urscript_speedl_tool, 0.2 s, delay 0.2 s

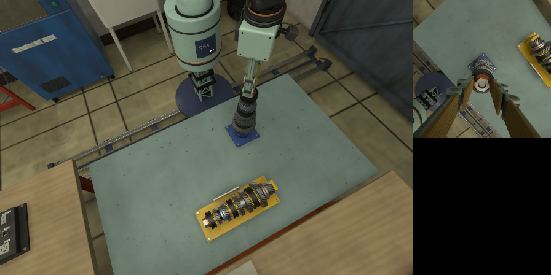R 108 537 449, 0 100 0, -36 0 -93, 42. Camera 1618, -7 90 44, 100 7 0

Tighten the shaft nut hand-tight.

speedl(in_tool([0.000, 0.000, 0.000, 0.00, 0.00, -1.56]), a=5)
rq_move(194)
